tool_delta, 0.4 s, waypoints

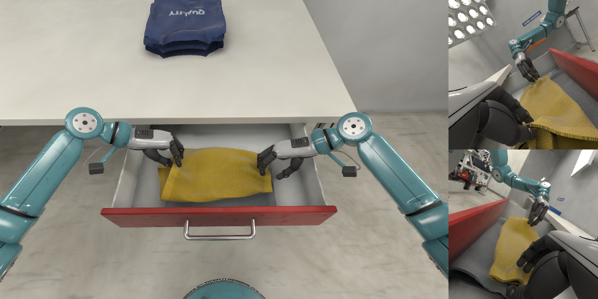R 130 522 273, -31 93 -18, -94 -28 19, 33, tips 15 23 124, 21 71 125, 4 71 125. L -130 495 291, 34 94 -8, -92 31 -26, 0, tips 15 -36 126, 21 -53 126, 3 -50 126. Base. Head 0 56. Camera 1239, 0 83 56, 100 0 0

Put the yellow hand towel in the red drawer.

R495501507498499500503t500499500i500502500m500501500 Lt502479493i499513495m501507496 B500500500 E500499
